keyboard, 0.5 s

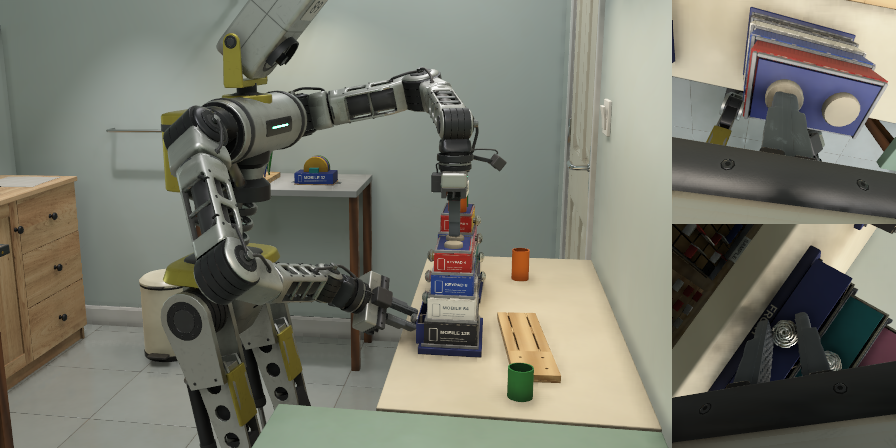R 140 540 1516, 82 47 32, 13 -71 70, 22. L 228 360 1525, 1 100 -1, -19 -1 -98, 0. Base. Camera 577, 0 22 98, 100 2 0

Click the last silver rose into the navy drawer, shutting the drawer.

R> d12 s3 x22
